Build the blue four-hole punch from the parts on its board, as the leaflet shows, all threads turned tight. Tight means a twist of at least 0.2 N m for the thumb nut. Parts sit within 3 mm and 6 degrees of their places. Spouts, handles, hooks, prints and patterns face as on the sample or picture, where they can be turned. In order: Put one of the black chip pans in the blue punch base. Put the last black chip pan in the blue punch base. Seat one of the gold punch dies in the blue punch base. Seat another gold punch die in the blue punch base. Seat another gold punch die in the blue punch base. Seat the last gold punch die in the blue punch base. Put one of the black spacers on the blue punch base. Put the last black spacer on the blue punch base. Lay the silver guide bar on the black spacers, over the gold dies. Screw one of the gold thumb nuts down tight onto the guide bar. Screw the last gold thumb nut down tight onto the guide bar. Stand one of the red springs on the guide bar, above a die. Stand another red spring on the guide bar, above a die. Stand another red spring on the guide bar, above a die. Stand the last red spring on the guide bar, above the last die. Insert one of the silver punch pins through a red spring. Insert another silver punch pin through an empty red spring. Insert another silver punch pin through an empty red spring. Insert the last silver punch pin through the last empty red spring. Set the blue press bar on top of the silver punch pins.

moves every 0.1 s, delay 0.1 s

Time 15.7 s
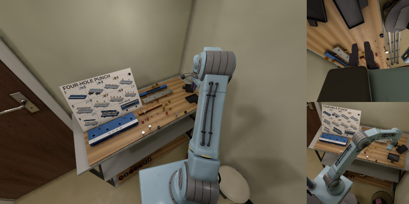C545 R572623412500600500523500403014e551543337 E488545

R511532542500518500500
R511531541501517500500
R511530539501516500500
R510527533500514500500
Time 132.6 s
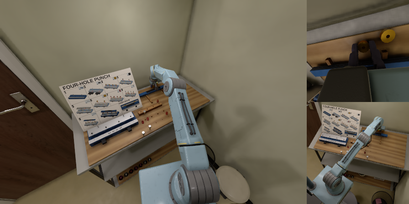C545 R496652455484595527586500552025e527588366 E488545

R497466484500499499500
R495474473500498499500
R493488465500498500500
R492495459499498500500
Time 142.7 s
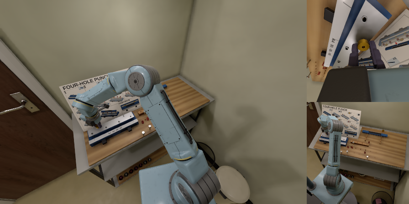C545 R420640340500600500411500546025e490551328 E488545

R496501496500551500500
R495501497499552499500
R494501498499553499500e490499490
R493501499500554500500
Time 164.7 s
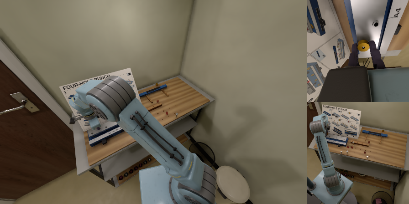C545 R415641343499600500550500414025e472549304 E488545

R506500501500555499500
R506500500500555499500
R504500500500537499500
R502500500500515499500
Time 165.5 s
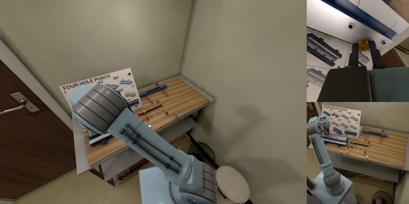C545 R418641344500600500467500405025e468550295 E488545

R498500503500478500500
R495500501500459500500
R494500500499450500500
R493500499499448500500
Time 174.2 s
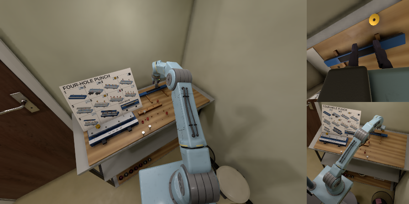C545 R501640453485593534594503534033e528571359 E488545

R508509531503495499500
R505511522503497500500
R502511511502499500500
R500508503
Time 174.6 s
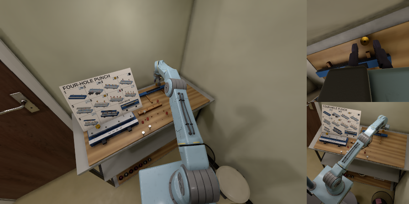C545 R504644465483591537592500540033e528589366 E488545

R500504501
hold
hold
hold
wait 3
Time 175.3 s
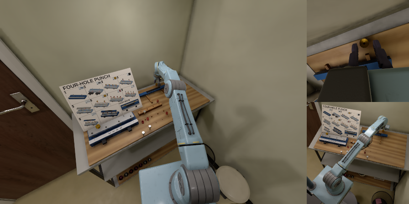C545 R504646465484591537592500540033e528591367 E488545

R500506500
R500513499
R500516500
R501515500
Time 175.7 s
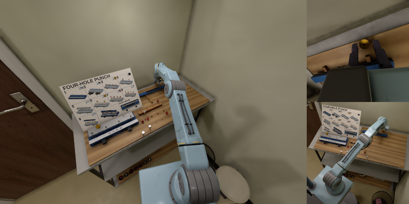C545 R504650465484591537592500540033e528592367 E488545

R501511500
R500505500
hold
hold
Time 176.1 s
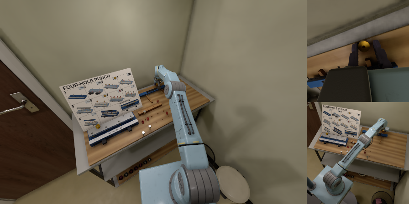C545 R504653465484591537592500540033e529594368 E488545

R500500500500500500467
hold
hold
hold
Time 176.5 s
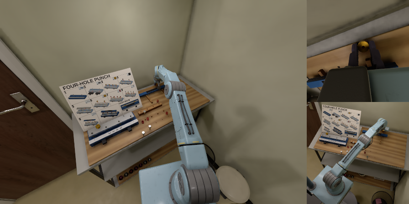C545 R504653465484591537592500540024e529594368 E488545

hold
hold
hold
hold
R500493500
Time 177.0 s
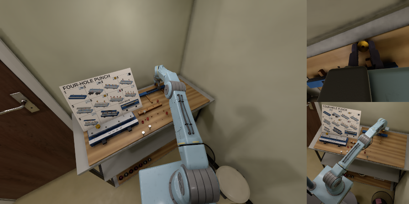C545 R504653465484591537592500540023e528594368 E488545

R500484499
R499472494500499500500
R496467487500498500500
R493474478500497500500
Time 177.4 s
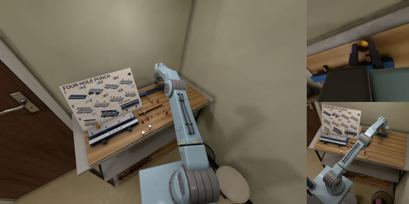C545 R504647464483591537592500540023e529589366 E488545

R491487470500497500500
R491494464499497500500
R489495458499496500500e507459478
R487496454500495499500e506460475
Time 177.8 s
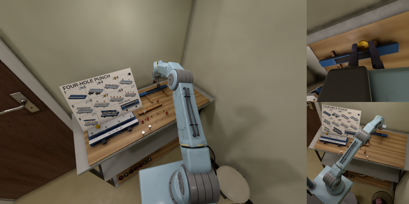C545 R501640452482591536590500544023e531570358 E488545

R486496450500495499500
R486497449499495500500
R487497451499495500500
R487497451499495500500
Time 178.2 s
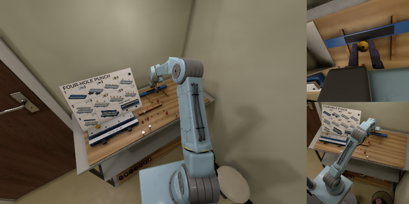C545 R494638428480592535586500551023e532550344 E488545

R485496450499495500500
R485496451499495500500
R484497451500495500500
R482497452500495500500
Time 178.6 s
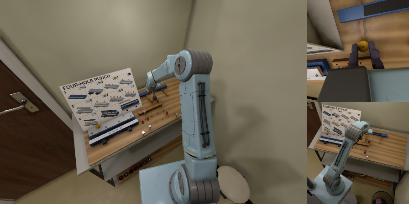C545 R488636406477592533582500557023e530539332 E488545

R477496454499495500500
R473496456499495500500
R470496458500495500500
R467496461500495500500
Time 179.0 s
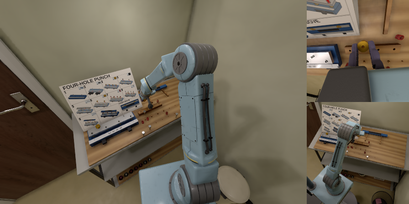C545 R479635389475592531578500562023e526534324 E488545

R464497465500495500500
R462497467500495500500
R461496468500496500500
R463497470500496500500
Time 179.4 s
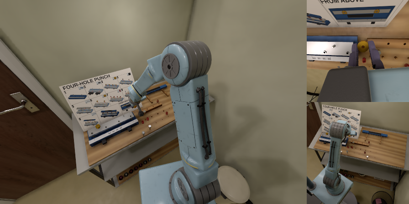C545 R462633371472592529573500568023e515530313 E488545

R469498475500496500500
R476498481500497500500
R485500488
R492503494500499500500
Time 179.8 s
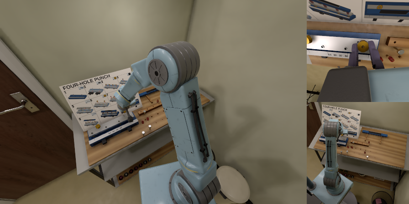C545 R450632362471592528570500572023e509530310 E488545

R497503498
hold
hold
hold
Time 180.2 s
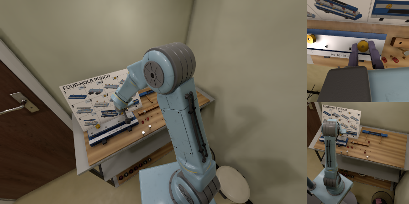C545 R448633360471592528569500572023e508530309 E488545

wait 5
R501504500
R503509500
R502511500500500501500
R501509500
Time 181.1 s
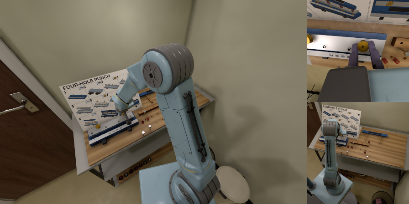C545 R449636360470591528569501572023e507531311 E488545

R500507500
R500506499
R500507500
R500505500
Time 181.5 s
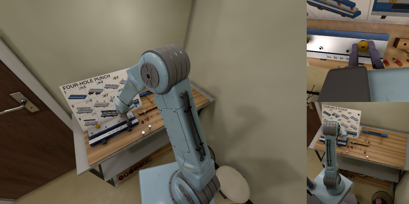C545 R449639360470591528569501572023e506532311 E488545

R500503500
hold
hold
R500502501500512499500e486500490
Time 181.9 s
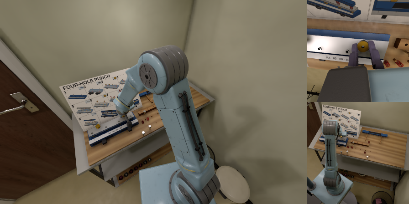C545 R449640360470591528569501572023e505532312 E488545

R499502503500525499500
R499501503500529499500e472503477
R500501503500530499500e475506480
R500501504500535499500
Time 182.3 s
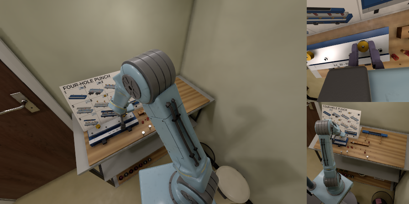C545 R448640361481591536589500545023e496533304 E488545

R501501504500540499500
R502502505500544499500
R503502505500550499500e466519489
R505502505501555499500e467522495
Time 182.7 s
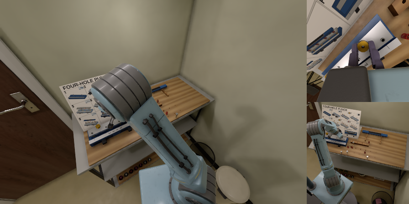C545 R449640363506591540599500484023e483537296 E488545

R506502505501556499500e470525501
R506502504500556499500e473527506
R507502503501555500500
R505502502501542500500
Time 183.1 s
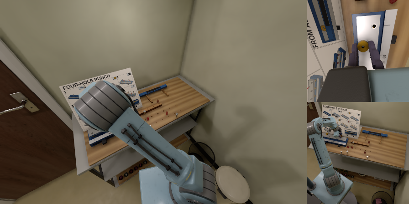C545 R451639364534591522554500416023e471547295 E488545

R503502501501521500500
hold
hold
R501501503500500500510
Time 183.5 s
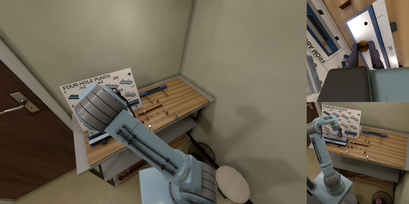C545 R451639364539591511528500404023e467552298 E488545

R499501504500496500500
R496501504499476503500
R494502502496455507500
R493502498493445509500
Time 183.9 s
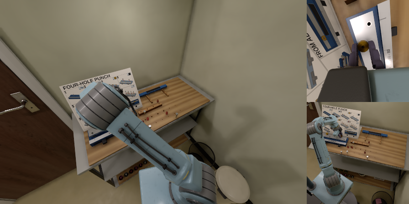C545 R450640365529593520559499419023e471547298 E488545

R493502497491443507500
R495500494491447505500
R497499493491450504500
R498500493491452502500
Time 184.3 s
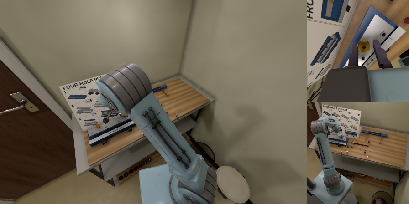C545 R448640363506597522598499479033e483540303 E488545

R499500493492454499500
R500500493492454498500
R503500494492453497500
R505500495493452496500
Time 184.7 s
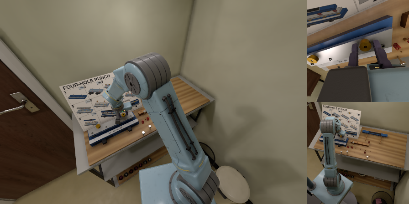C545 R448640360496599509588499547033e495537313 E488545

R505500495494448495500
R506500496496445495500
R507500497499444497500
R507500499500443500500
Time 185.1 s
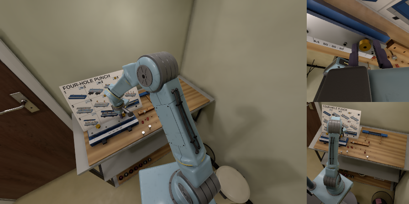C545 R451640357500600500517500599033e503539322 E488545

R508500501500443501500
R507500502500444500500
R506500503500445500500
R505500505500446501500
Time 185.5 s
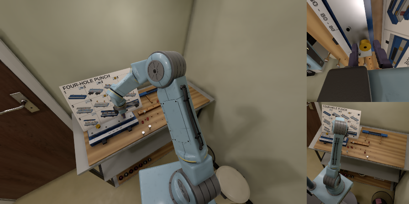C545 R453640358500600500445500584033e508540327 E488545

R505500506500447501500
R503500506500446500500
R502500507500447500500
R501500507500448501500
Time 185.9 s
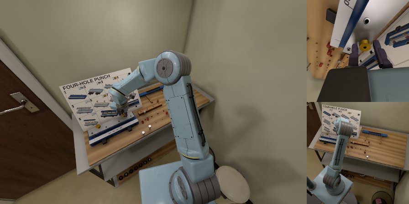C545 R455640361501600500400501508033e516544334 E488545

R499500505500461501500
R497500502500481500500
R497500500500495500467
hold
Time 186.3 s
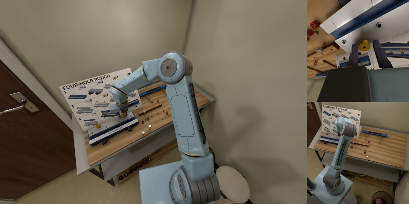C545 R454640362500600500404500471033e518546337 E488545

hold
hold
hold
hold
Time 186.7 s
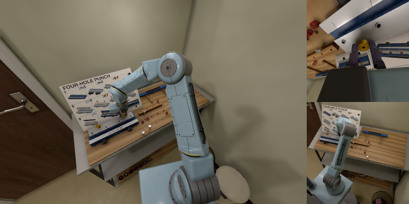C545 R454640362500600500404500471025e518546337 E488545

R500500498500513500500
R500500496500534500500
R499501495500549499500
R499501494500554499500
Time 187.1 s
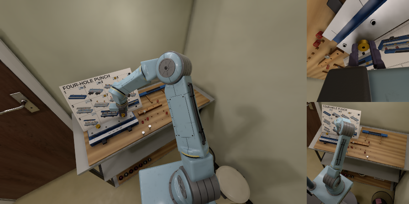C545 R454640361500600500400500505025e516544335 E488545

R498501495499554500500
R497501495499553500500
R496501496499554499500
R496501497499554499500
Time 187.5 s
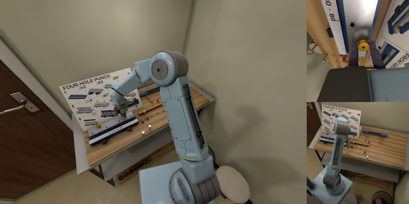C545 R453640359499600500435499576025e511541329 E488545

R495501498499554499500
R495501499499554499500
R495502500499554499500
R496502501499554499500
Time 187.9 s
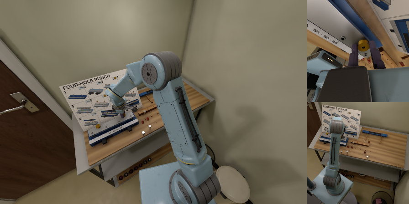C545 R451640358499600501512499599025e504539323 E488545

R496502502499554499500
R497502502499554499500
R498502503499554499500
R499502503499554499500
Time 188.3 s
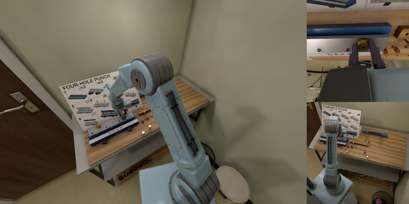C545 R449640360500600501580500560025e498539318 E488545

R500502504499554500500
R501502504499554500500
R502502504499554500500
R503503503499554500500
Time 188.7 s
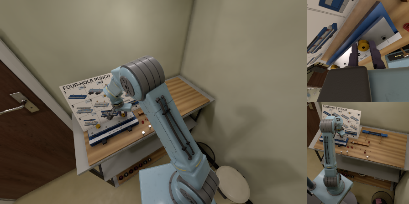C545 R448640362500600501598500482025e492540314 E488545

R504503503499554500500
R505503502499555500500
R505503501499554500500
R506503500500553500500
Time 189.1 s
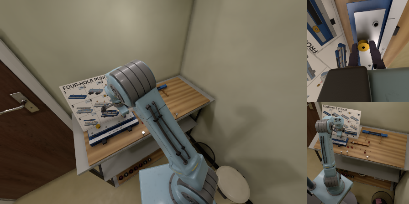C545 R450640364500600500554500416025e486541310 E488545

R506503499500554500500
R506503498500554500500
R505503498500541500500
R502503498500519500500
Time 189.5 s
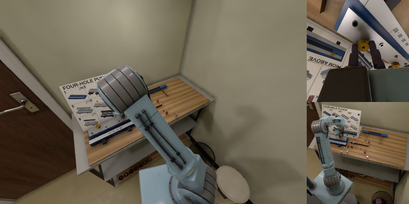C545 R452640364500600500472500404025e479543304 E488545

R501503498500505500500
hold
hold
R501502500500499499510
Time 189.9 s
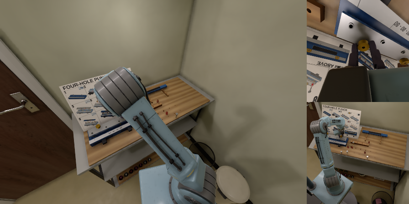C545 R452640364499600500467500406025e479543303 E488545

R501502502500495499508
R498502503499476500500
R494500502499455500500
R493499500500446500500
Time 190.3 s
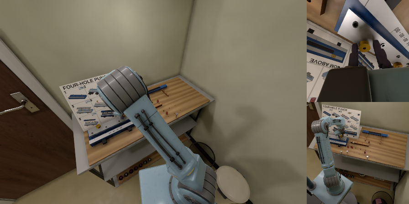C545 R451641365500600500502500400033e481543307 E488545

R493500497500444501500
R494501497500444501500
R494500495500444500500
R495499494500445500500
